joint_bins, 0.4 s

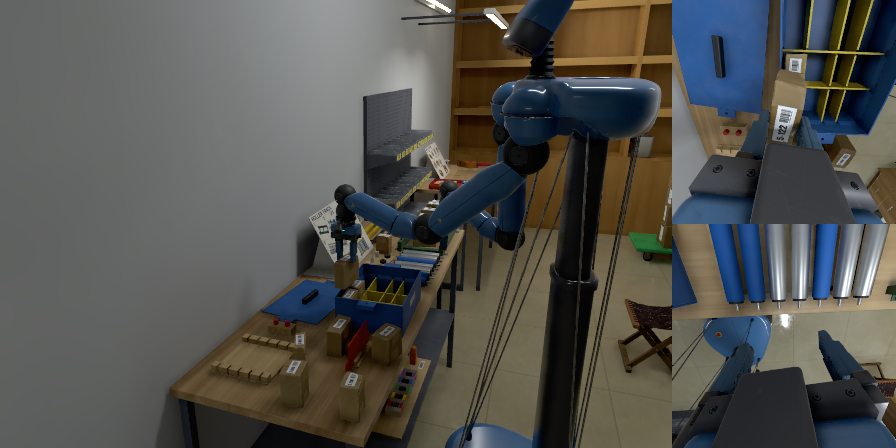R joints 42 -12 130 0 -113 -43, 286 -402 1017, 6 -5 -100, 0 -100 5, 94. L joints -24 41 67 0 -108 -81, 607 -18 1075, 0 0 -100, -96 26 0, 41. Torso joints 824. Base. Camera 253 1554 1700, 23 -93 -30, -97 -23 -2

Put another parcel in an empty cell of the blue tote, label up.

131 129 127 129 128 126 255 127 129 127 127 128 129 103 128 123 103 132
